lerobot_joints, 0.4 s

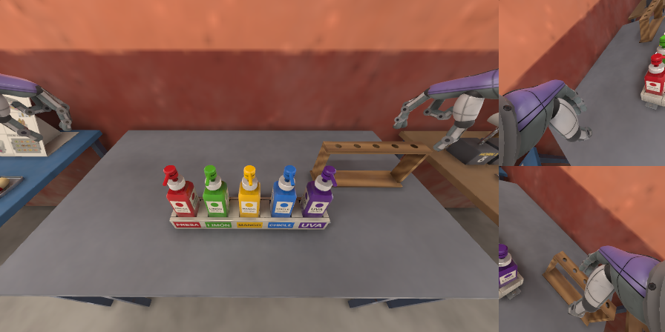R joints 143 85 -96 108 93 -71 8, 480 -368 287, 0 0 -100, 96 28 0, 70, tips 14 4 125, 24 89 126, 6 89 125, -10 40 66. L joints 119 83 -70 87 105 -77 -25, 491 440 288, 0 0 -100, -86 50 -1, 34, tips 15 -22 124, 23 -71 126, 6 -72 126, -10 -40 66. Torso joints 407. Base. Head 0 45. Camera 175 0 490, 71 0 -71, 0 -100 0
{"right_j1.pos": 143.4, "right_j2.pos": 84.7, "right_j3.pos": -96.0, "right_j4.pos": 108.2, "right_j5.pos": 93.4, "right_j6.pos": -70.7, "right_j7.pos": 8.5, "right_grip.pos": 73, "right_thumb_x.pos": 14.5, "right_thumb_y.pos": 4.3, "right_thumb_z.pos": 124.5, "right_index_x.pos": 23.8, "right_index_y.pos": 89.3, "right_index_z.pos": 125.7, "right_middle_x.pos": 6.2, "right_middle_y.pos": 89.4, "right_middle_z.pos": 125.2, "right_ring_x.pos": -9.9, "right_ring_y.pos": 40.1, "right_ring_z.pos": 65.9, "left_j1.pos": 119.3, "left_j2.pos": 82.7, "left_j3.pos": -70.4, "left_j4.pos": 87.4, "left_j5.pos": 104.7, "left_j6.pos": -76.8, "left_j7.pos": -24.5, "left_grip.pos": 35, "left_thumb_x.pos": 14.6, "left_thumb_y.pos": -22.3, "left_thumb_z.pos": 124.3, "left_index_x.pos": 23.4, "left_index_y.pos": -70.8, "left_index_z.pos": 125.8, "left_middle_x.pos": 6.3, "left_middle_y.pos": -71.8, "left_middle_z.pos": 125.7, "left_ring_x.pos": -9.8, "left_ring_y.pos": -40.4, "left_ring_z.pos": 65.6, "t1.pos": 407.5, "forward.pos": 0.0, "left.pos": 0.0, "turn_left.pos": 0.0, "pan.pos": 0.0, "tilt.pos": 45.0}

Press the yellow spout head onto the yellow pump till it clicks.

{"right_j1.pos": 140.3, "right_j2.pos": 83.7, "right_j3.pos": -94.0, "right_j4.pos": 89.8, "right_j5.pos": 106.4, "right_j6.pos": -73.5, "right_j7.pos": -22.4, "right_grip.pos": 73, "right_thumb_x.pos": 14.6, "right_thumb_y.pos": 4.4, "right_thumb_z.pos": 124.6, "right_index_x.pos": 23.8, "right_index_y.pos": 88.8, "right_index_z.pos": 125.7, "right_middle_x.pos": 6.2, "right_middle_y.pos": 89.6, "right_middle_z.pos": 125.2, "right_ring_x.pos": -9.9, "right_ring_y.pos": 40.1, "right_ring_z.pos": 66.0, "left_j1.pos": 119.3, "left_j2.pos": 82.7, "left_j3.pos": -70.4, "left_j4.pos": 87.4, "left_j5.pos": 104.7, "left_j6.pos": -76.8, "left_j7.pos": -24.6, "left_grip.pos": 36, "left_thumb_x.pos": 14.7, "left_thumb_y.pos": -22.1, "left_thumb_z.pos": 124.3, "left_index_x.pos": 23.3, "left_index_y.pos": -70.3, "left_index_z.pos": 125.7, "left_middle_x.pos": 6.3, "left_middle_y.pos": -71.9, "left_middle_z.pos": 125.6, "left_ring_x.pos": -9.8, "left_ring_y.pos": -40.6, "left_ring_z.pos": 65.3, "t1.pos": 407.5, "forward.pos": 0.1, "left.pos": 0.1, "turn_left.pos": 0.0, "pan.pos": 0.0, "tilt.pos": 45.0}
